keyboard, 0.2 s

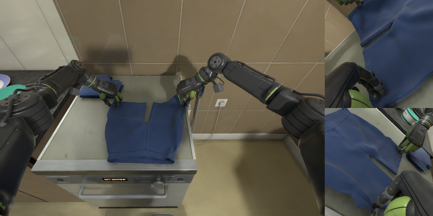R 98 456 464, 0 100 4, -100 0 3, 0, tips 14 39 125, 17 52 126, 6 45 63, -10 43 56, -22 42 51. L -248 513 520, 0 100 6, -100 0 -5, 18, tips 15 -30 124, 23 -62 125, 6 -63 125, -10 -40 66, -22 -39 60. Base. Head 0 46. Camera 529, 0 72 69, 100 0 0

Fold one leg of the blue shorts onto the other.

L> d2 r1 x8 thumb 0 -2 0 index 0 3 0 middle 0 3 0
